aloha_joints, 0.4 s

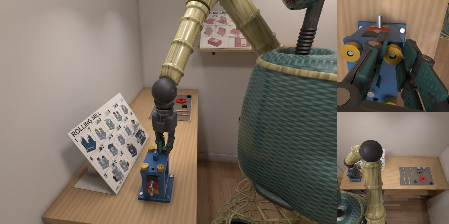R joints 145 -14 59 116 141 40 167, 407 265 169, 1 0 -100, -98 -21 -1, 22. Torso joints 656. Base. Camera 43 771 624, 51 -74 -44, -83 -56 -1
[2.524, -0.241, 1.036, 2.027, 2.467, 0.699, 2.906, 0.20, 0.656, 0.000, 0.000, 0.000]

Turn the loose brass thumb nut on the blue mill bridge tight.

[2.526, -0.240, 1.039, 2.027, 2.469, 0.701, 2.912, 0.30, 0.656, 0.000, 0.000, 0.000]
